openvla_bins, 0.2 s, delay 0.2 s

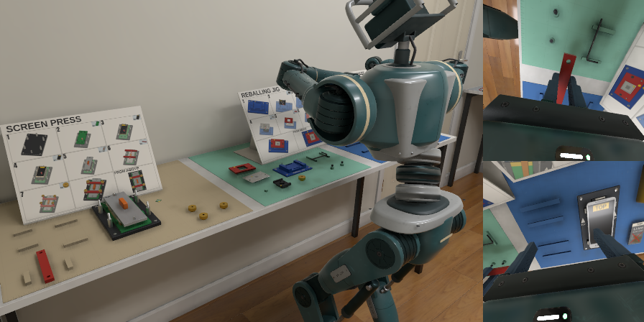R 560 -213 1640, 2 93 36, 82 -22 53, 110. L 407 -105 1465, 1 93 37, -57 -30 77, 19. Base. Camera 564, -2 -93 -37

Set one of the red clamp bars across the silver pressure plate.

128 128 128 128 128 128 255 128 128 128 128 128 128 1 123 145 128
